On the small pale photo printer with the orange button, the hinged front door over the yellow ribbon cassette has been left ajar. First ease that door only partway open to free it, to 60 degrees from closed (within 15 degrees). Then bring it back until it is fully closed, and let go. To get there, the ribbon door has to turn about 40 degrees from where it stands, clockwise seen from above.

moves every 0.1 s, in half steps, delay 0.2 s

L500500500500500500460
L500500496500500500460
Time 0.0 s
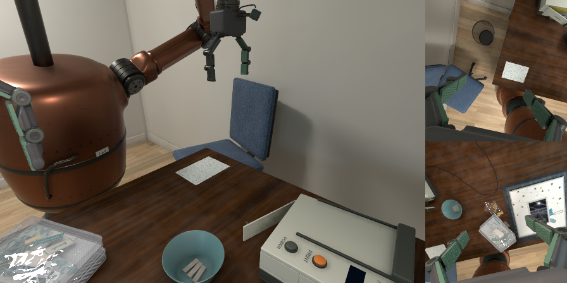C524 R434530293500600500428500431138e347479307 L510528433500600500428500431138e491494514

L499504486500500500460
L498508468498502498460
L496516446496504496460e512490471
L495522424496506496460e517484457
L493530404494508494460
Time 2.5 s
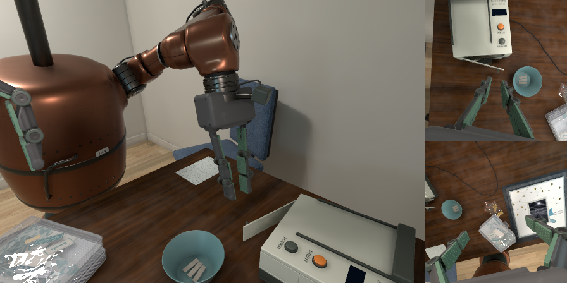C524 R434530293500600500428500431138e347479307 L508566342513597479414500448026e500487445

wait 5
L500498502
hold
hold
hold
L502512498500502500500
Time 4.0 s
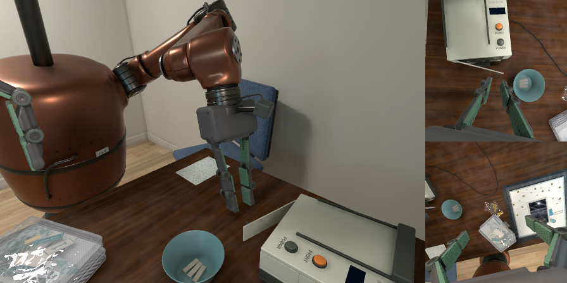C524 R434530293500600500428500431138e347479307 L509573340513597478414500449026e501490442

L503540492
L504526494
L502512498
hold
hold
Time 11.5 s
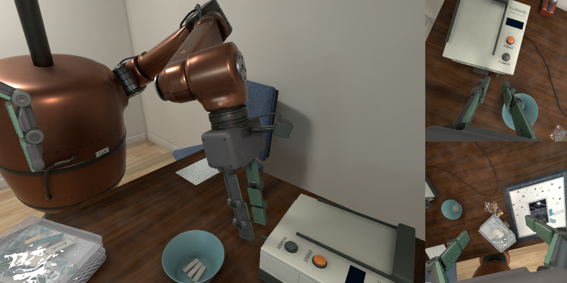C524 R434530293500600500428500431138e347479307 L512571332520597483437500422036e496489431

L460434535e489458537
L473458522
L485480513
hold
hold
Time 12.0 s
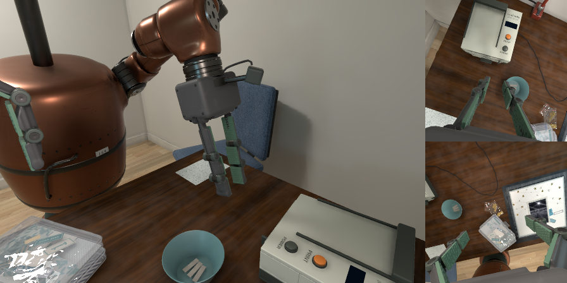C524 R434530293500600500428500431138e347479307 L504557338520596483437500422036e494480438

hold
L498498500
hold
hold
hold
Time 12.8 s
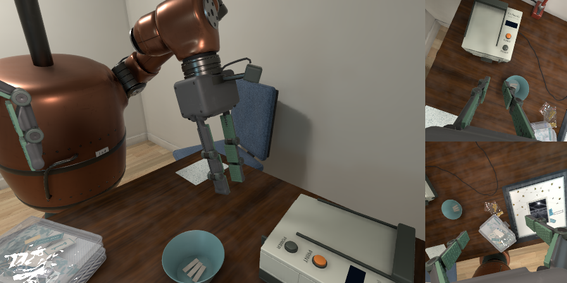C524 R434530293500600500428500431138e347479307 L504557339520597483437500422036e494480438

done
